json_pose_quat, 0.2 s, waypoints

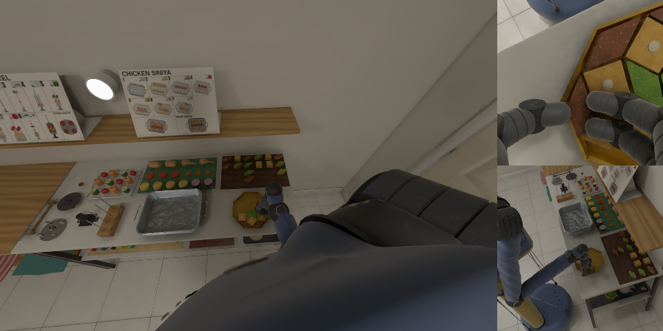R 390 -313 38, 0 1 -100, 79 62 0, 15, tips 0 -21 159, 15 16 160, -15 17 160. Base. Head -29 52. Camera 118 -41 949, 55 -30 -78, -48 -88 0
{"arm": {"position": [0.390, -0.313, 0.038], "rotation": [0.002, -0.438, -0.899, -0.003], "gripper": 0.015, "thumb": [0.000, -0.021, 0.159], "index": [0.015, 0.016, 0.160], "middle": [-0.015, 0.017, 0.160]}, "base": [0.000, 0.000, 0.000], "head": [-0.500, 0.900]}

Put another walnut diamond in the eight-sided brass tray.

{"arm": {"position": [0.390, -0.314, 0.036], "rotation": [0.002, -0.439, -0.899, -0.003], "gripper": 0.000, "thumb": [0.000, -0.016, 0.157], "index": [0.015, 0.013, 0.159], "middle": [-0.015, 0.012, 0.158]}, "head": [-0.498, 0.900]}
